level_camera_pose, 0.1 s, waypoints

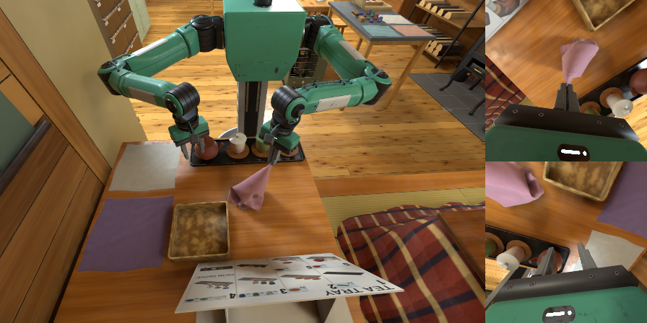R -152 550 507, 0 100 1, -84 1 -54, 46. L 110 541 467, -8 99 -9, -75 0 66, 2. Base. Camera 725, 2 76 65, 100 -2 0
R462638377500600501416501446046 L527635367492599491425500566002 B500500500

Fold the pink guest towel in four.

R462638377500600500415500447046 L530637367489599487423500564004
